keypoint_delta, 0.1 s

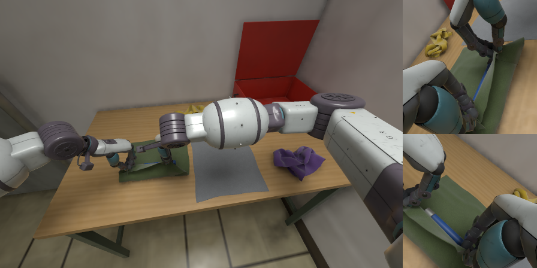R -144 533 379, -2 99 -14, -38 12 92, 0, tips 22 53 151, 31 70 154, 7 66 153. L -303 537 351, -4 100 -6, -57 -8 -82, 0, tips 19 -55 151, 30 -67 154, 5 -68 153. Base. Head -12 45. Camera 1421, 0 71 71, 100 0 0

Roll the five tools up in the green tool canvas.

R496504514504497493505499493t503521491i498483493m500495497 L499503514493499489497501497t505478490i499516493m501507496
